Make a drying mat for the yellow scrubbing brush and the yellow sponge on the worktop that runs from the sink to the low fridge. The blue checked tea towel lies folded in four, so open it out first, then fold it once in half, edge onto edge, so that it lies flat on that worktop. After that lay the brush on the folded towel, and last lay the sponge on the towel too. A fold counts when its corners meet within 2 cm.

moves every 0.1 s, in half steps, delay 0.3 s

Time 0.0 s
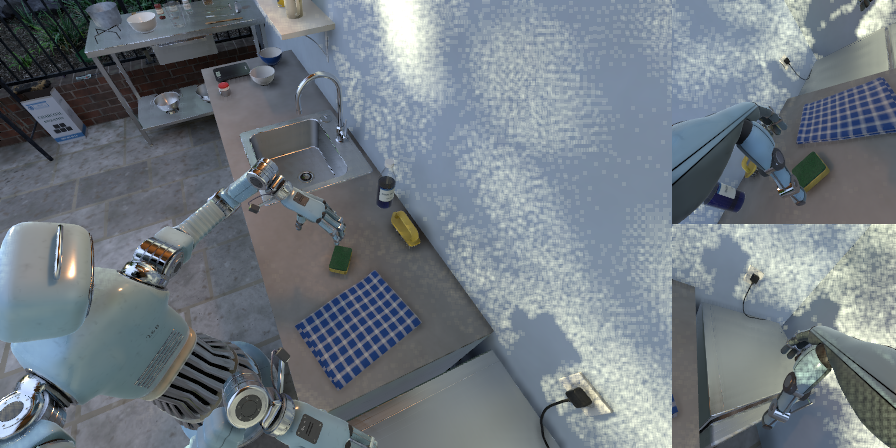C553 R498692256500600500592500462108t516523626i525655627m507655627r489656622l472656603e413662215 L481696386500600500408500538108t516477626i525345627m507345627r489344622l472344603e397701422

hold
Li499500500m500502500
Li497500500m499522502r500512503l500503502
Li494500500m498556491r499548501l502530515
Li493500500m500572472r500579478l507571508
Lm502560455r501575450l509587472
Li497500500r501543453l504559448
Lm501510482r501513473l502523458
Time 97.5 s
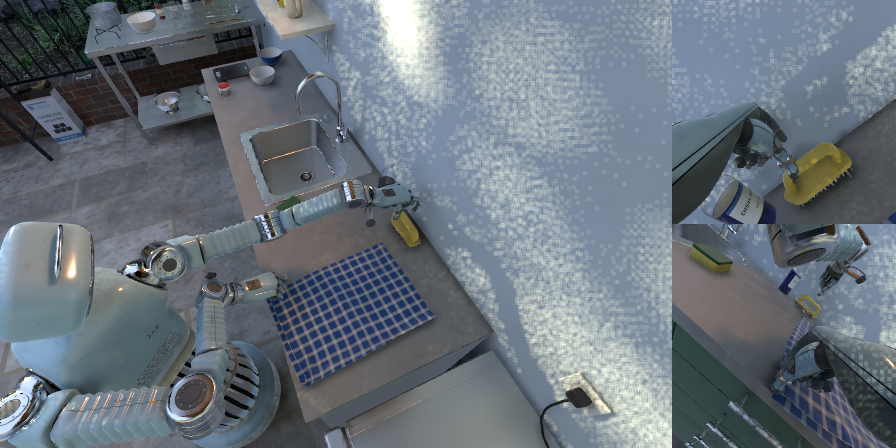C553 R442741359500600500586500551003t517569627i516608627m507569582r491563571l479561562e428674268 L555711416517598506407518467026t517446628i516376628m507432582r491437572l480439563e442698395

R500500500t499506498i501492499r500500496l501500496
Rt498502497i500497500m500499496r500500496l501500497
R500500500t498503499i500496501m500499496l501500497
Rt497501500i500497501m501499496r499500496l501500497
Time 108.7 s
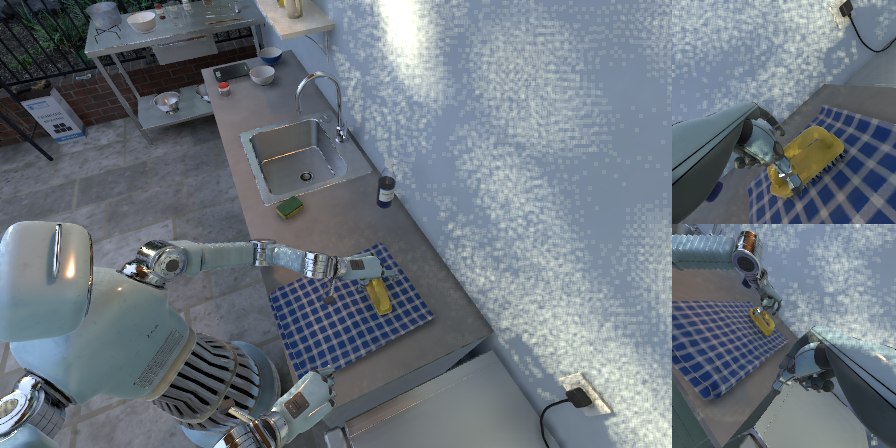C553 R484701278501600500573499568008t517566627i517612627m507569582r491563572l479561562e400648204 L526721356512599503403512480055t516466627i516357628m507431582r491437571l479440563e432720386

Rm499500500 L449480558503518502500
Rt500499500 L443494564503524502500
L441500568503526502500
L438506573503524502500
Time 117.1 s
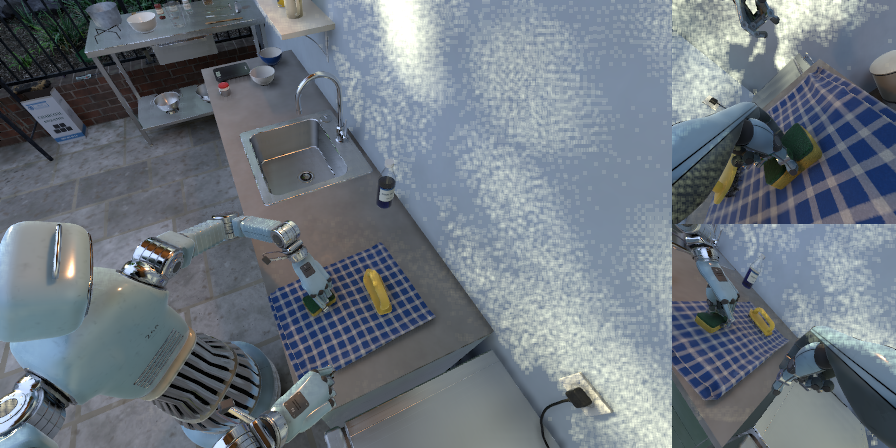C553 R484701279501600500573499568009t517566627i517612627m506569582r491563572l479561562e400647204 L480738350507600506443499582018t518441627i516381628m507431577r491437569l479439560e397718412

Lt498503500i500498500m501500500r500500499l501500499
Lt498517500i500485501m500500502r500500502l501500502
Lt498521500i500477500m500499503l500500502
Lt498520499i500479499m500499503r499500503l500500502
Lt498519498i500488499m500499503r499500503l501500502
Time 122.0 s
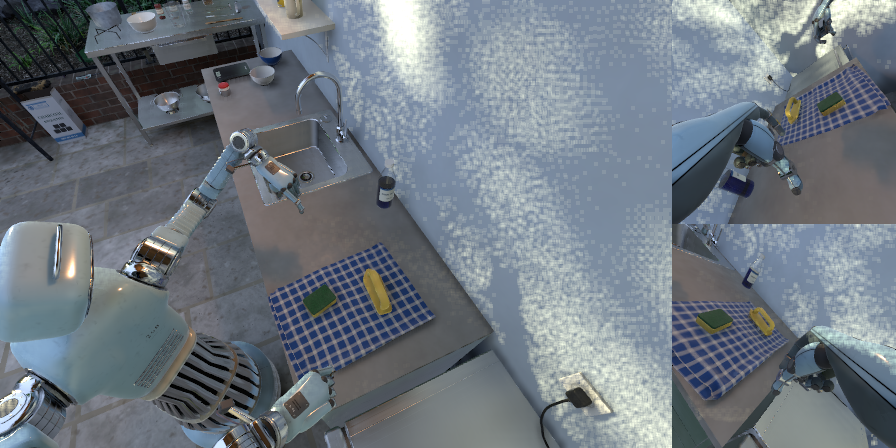C553 R484701278501600500573499568009t517565627i517612627m506569582r491563572l479561562e400647204 L456697418508600501423505563055t516466627i516357627m507431581r490437572l479440563e376702423

done
